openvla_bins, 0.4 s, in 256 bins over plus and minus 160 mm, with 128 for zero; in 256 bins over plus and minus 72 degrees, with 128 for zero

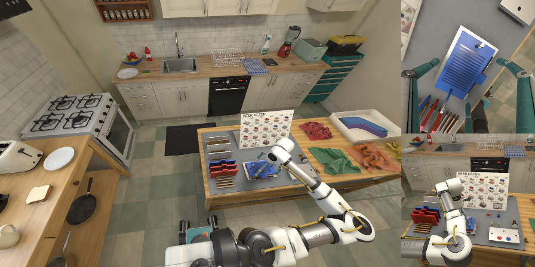R 438 246 937, 0 61 79, 12 79 -60, 160, tips 0 -87 200, 75 43 200, -75 43 200. Base. Camera 992, -1 -61 -80

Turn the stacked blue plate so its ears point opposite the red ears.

128 134 135 128 128 128 227 128 131 128 125 127 128 130 127 128 128 128 128
